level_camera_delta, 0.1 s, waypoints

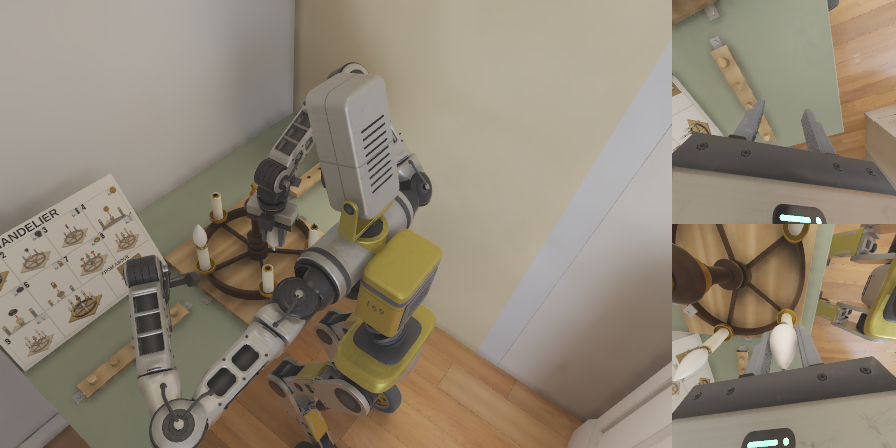R -79 916 775, 0 100 1, 94 0 -34, 33. L -297 967 539, 0 100 0, 33 0 -94, 53. Base. Camera 1147, 6 74 67, 100 -8 0

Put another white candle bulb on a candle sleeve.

R490515470499497501467 L501500501500500500500 B500500500
